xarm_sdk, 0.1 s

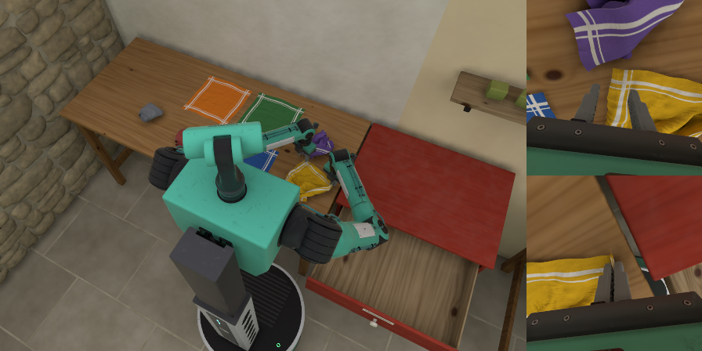R 589 -155 832, 0 0 -100, -30 -95 0, 2. L 647 28 856, 0 -1 -100, -34 -94 1, 40. Base. Camera -332 -339 2385, 44 27 -85, 47 -88 -4
right.set_servo_cartesian([588.6, -155.2, 831.5, -180.0, 0.2, -17.7])
right.set_gripper_position(17)
left.set_servo_cartesian([647.1, 28.0, 856.2, 179.4, -0.4, -20.1])
left.set_gripper_position(312)
base.move(0.0, 0.0, 0.0)

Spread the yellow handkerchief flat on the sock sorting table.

right.set_servo_cartesian([588.4, -156.0, 830.4, -177.3, 0.1, -17.2])
right.set_gripper_position(0)
left.set_servo_cartesian([647.3, 25.5, 853.0, 179.4, -0.4, -20.1])
base.move(0.0, -0.2, 0.0)
